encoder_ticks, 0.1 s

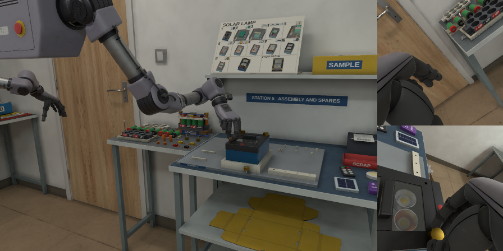R joints 17 20 73 -16 -106 110, 424 -533 131, 0 -1 -100, -52 -85 1, 14, tips 15 32 124, 22 61 126, 5 61 125, -12 43 56, -28 40 51. L joints -53 51 136 0 -46 51, 275 360 178, 0 0 -100, -100 0 0, 96, tips 15 12 123, 26 -105 124, 5 -106 125, -16 -106 122, -40 -102 103. Torso joints 569. Base. Camera -634 -919 451, 85 47 -23, 48 -88 -3
2243,2278,2878,1870,844,3303,14,15,32,124,22,61,126,5,61,125,-12,43,56,-28,40,51,1450,2633,3592,2053,1525,2629,96,15,12,123,26,-105,124,5,-106,125,-16,-106,122,-40,-102,103,569,0,0,2048

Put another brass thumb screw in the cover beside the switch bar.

2221,2281,2911,1872,861,3265,15,15,31,124,22,62,126,5,62,125,-12,43,56,-28,40,51,1445,2641,3591,2048,1528,2640,96,15,12,123,26,-105,124,5,-106,125,-16,-106,122,-40,-102,103,569,0,0,2048
